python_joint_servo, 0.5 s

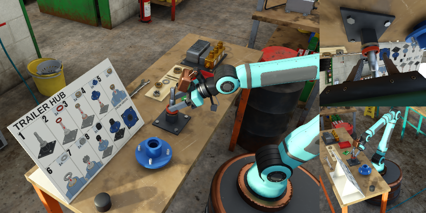R joints -46 -31 135 0 20 0, 381 331 960, 58 59 -56, -72 70 0, 56. Base. Camera -230 868 1644, 60 -46 -65, -61 -79 -1
arm.servo_j([-0.803, -0.543, 2.355, -0.004, 0.354, 0.004])
arm.gripper.move(0.056)
base.move(0.000, 0.000, 0.000)

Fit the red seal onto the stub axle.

arm.servo_j([-0.802, -0.540, 2.362, 0.000, 0.345, 0.001])
arm.gripper.move(0.042)
